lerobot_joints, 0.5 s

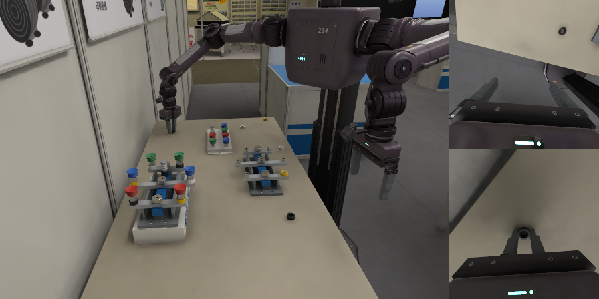R joints 79 77 -122 61 -49 17 -20, 358 -639 15, 1 0 -100, -98 -20 -1, 24. L joints 123 69 -134 105 -74 8 92, 436 381 191, 0 0 -100, -52 -86 0, 110. Torso joints 813. Base. Camera 1149 624 609, -61 -66 -44, -73 68 -2
{"right_j1.pos": 78.7, "right_j2.pos": 77.0, "right_j3.pos": -121.7, "right_j4.pos": 61.4, "right_j5.pos": -49.4, "right_j6.pos": 16.7, "right_j7.pos": -20.2, "right_grip.pos": 22, "left_j1.pos": 123.1, "left_j2.pos": 68.6, "left_j3.pos": -134.5, "left_j4.pos": 105.4, "left_j5.pos": -74.1, "left_j6.pos": 7.5, "left_j7.pos": 92.1, "left_grip.pos": 100, "t1.pos": 813.3, "forward.pos": 0.0, "left.pos": 0.0, "turn_left.pos": 0.0}

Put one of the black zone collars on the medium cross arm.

{"right_j1.pos": 83.5, "right_j2.pos": 81.1, "right_j3.pos": -119.2, "right_j4.pos": 70.3, "right_j5.pos": -55.1, "right_j6.pos": 10.5, "right_j7.pos": -19.0, "right_grip.pos": 0, "left_j1.pos": 123.1, "left_j2.pos": 68.7, "left_j3.pos": -134.5, "left_j4.pos": 105.4, "left_j5.pos": -74.1, "left_j6.pos": 7.5, "left_j7.pos": 92.1, "left_grip.pos": 100, "t1.pos": 813.3, "forward.pos": 0.0, "left.pos": 0.1, "turn_left.pos": 0.0}
